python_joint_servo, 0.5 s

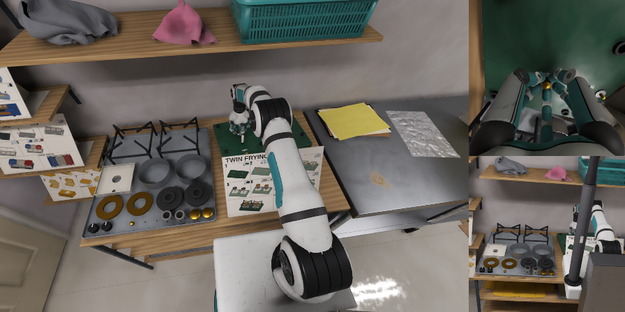R joints -4 68 53 0 59 -152, 771 46 92, 0 0 -100, -91 41 0, 20, tips 0 -18 147, 17 -5 147, 11 15 147, -11 15 147, -18 -6 147. Torso joints 839. Base. Camera 17 177 896, 59 -8 -81, -14 -99 0
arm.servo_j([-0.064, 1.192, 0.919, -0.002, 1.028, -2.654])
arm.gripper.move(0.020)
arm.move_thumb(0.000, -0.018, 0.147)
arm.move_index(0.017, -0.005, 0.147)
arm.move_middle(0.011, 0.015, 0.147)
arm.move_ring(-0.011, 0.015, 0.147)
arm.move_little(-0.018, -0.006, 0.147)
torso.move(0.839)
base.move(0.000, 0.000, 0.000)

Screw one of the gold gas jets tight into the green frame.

arm.servo_j([-0.065, 1.193, 0.919, -0.004, 1.029, -2.844])
arm.gripper.move(0.000)
arm.move_thumb(0.000, -0.010, 0.145)
arm.move_index(0.008, -0.003, 0.144)
arm.move_middle(0.005, 0.006, 0.144)
arm.move_ring(-0.004, 0.006, 0.143)
arm.move_little(-0.008, -0.002, 0.144)
